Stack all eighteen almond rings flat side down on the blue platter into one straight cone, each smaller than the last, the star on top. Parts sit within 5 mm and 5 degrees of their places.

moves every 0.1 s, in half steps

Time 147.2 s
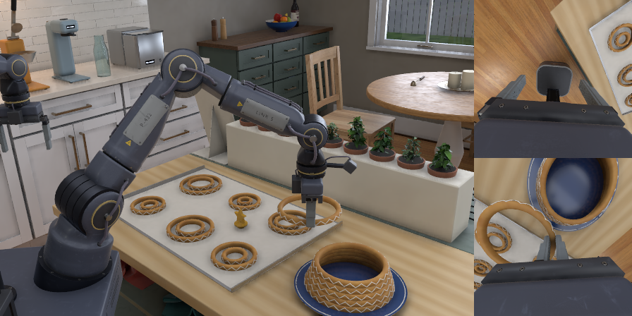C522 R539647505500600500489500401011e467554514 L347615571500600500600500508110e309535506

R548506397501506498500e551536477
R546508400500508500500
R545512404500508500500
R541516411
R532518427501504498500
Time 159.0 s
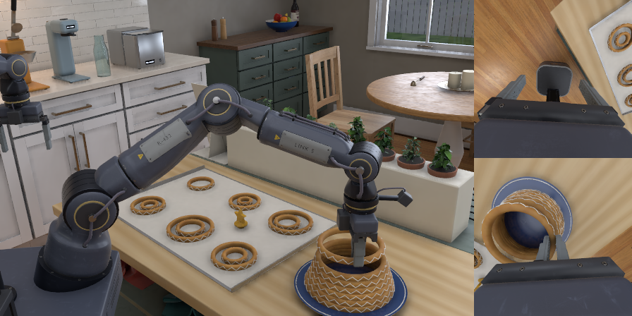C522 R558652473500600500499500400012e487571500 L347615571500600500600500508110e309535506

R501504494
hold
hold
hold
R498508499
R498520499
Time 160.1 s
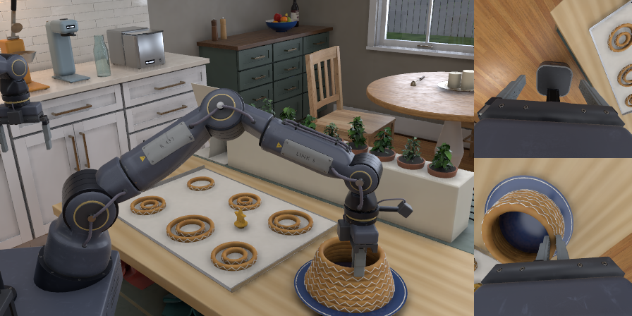C522 R558658472500600500499500400012e489574500 L347615571500600500600500508110e309535506

hold
hold
hold
hold
R498482499
R495466502
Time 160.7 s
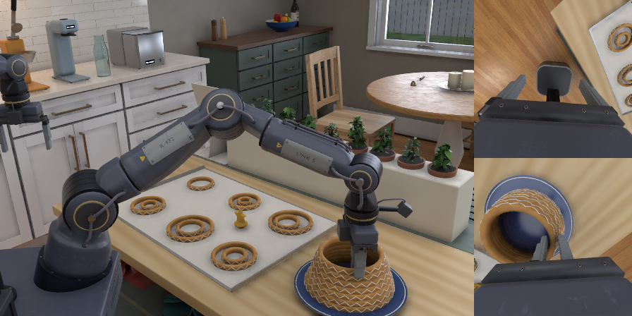C522 R558656472500600500499500400022e489573500 L347615571500600500600500508110e309535506

R479460514500498500500
R457464529500496500495
R435474549500494500500
R419486563500492500500
R411496568500490500500
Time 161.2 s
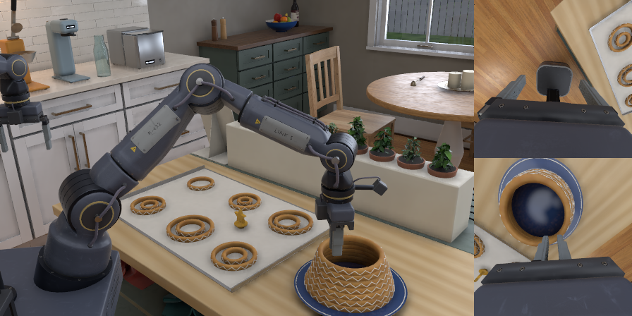C522 R545649483500600500503500400017e477559506 L347615571500600500600500508110e309535506

R411502566500490500500
R412504567500492500500
R411508568501492503500
R412510567501490503500
R412512567500490500500
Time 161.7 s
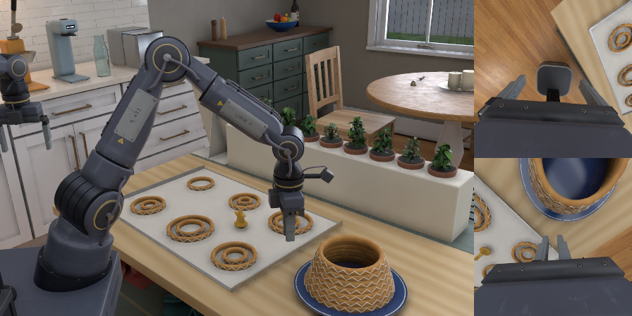C522 R521651502500600500512500401017e459545507 L347615571500600500600500508110e309535506

R412512567500492500500e449470498
R409514569500490500500
R411516568500490500500
R411518568502492501500
R413520565501492503500
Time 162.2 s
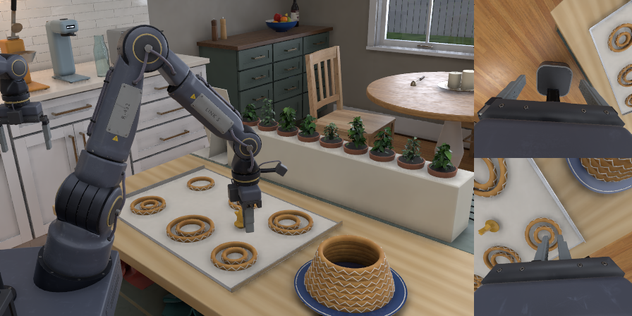C522 R498656521501600500521500402017e448538507 L347615571500600500600500508110e309535506

R412522567499490502500
R412524567500490500500
R412526567502492501500
R417526562502492501500
R426528558500492500500
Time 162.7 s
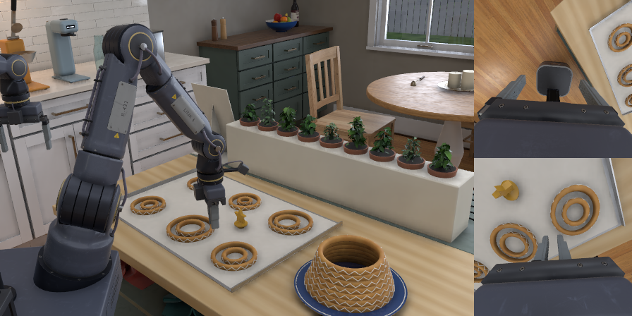C522 R475663539500600500529500404017e439538515 L347615571500600500600500508110e309535506

R436528548500492500500
R448528538
R466524525502496501500
R479520514
R491512504
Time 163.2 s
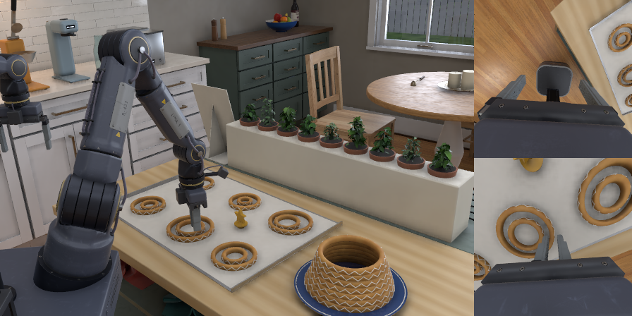C522 R463670548500600500533500406017e435542524 L347615571500600500600500508110e309535506

R496504500
hold
hold
R501516498
R501532498
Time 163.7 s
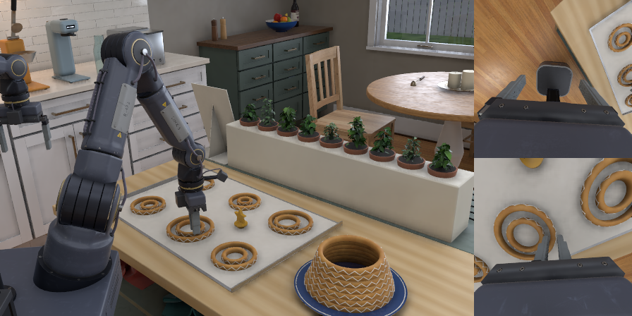C522 R463673549500600500533500406017e436544526 L347615571500600500600500508110e309535506

R501536498
R499528497
R498518499
R498510499
R498504499
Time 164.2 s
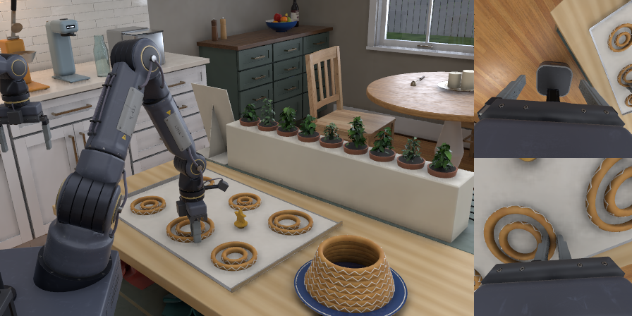C522 R463680549500600500533500406017e439548531 L347615571500600500600500508110e309535506

hold
hold
R499498497500500500483
hold
hold
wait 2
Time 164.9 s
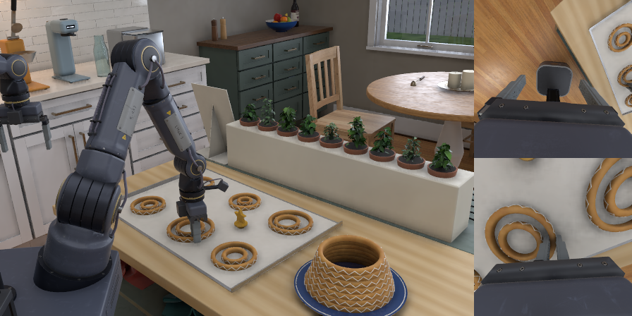C522 R463680549500600500533500406012e439548531 L347615571500600500600500508110e309535506

hold
R498482499
R501462498
R506446492
R515434485500502500500
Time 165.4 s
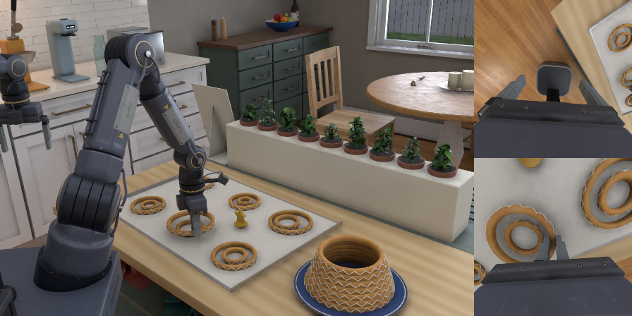C522 R464673548500600500533500406012e437544526 L347615571500600500600500508110e309535506

R533428472500506500500
R550428457500508500500e499466434
R565436446500508500500
R570446440500510500500
R577456437500510500500
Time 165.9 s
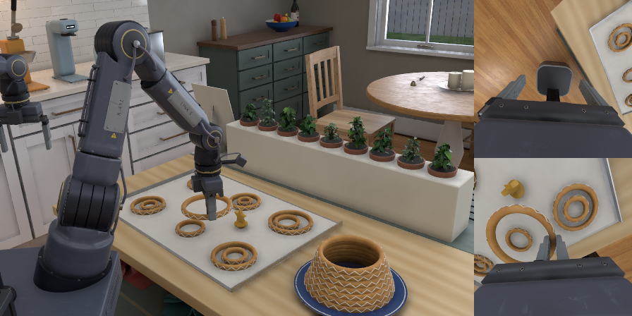C522 R478655537499600500526501404012e438535508 L347615571500600500600500508110e309535506

R577464437499510497500
R580468434499512497500
R579472433500512500500
R579478433500510500500
R581480432500510500500
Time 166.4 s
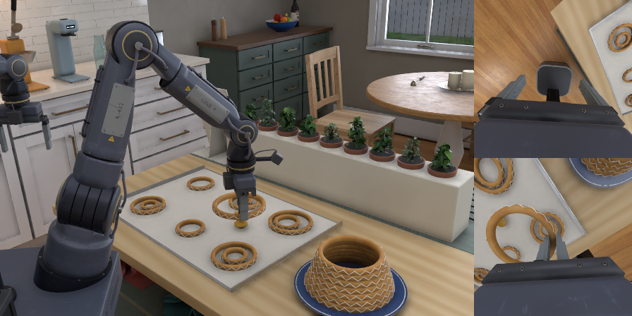C522 R499648519500600500517500401012e445535501 L347615571500600500600500508110e309535506

R581482432500512500500
R581484432501512498500
R581486432499510497500
R581490432498510499500
R584492432500512500500
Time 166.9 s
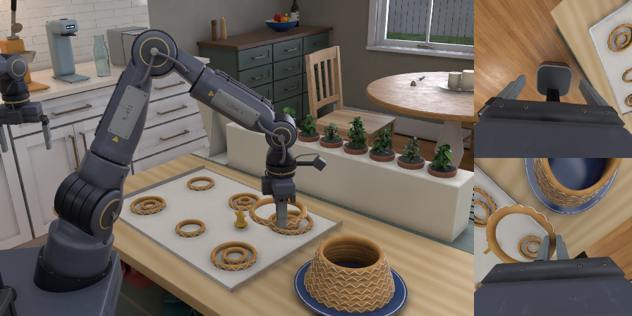C522 R522644501500600500506500400012e456543507 L347615571500600500600500508110e309535506

R582494431501512498500
R581496430501512498500
R579500433501510498500
R577504437501510498500
R573508439500510500500
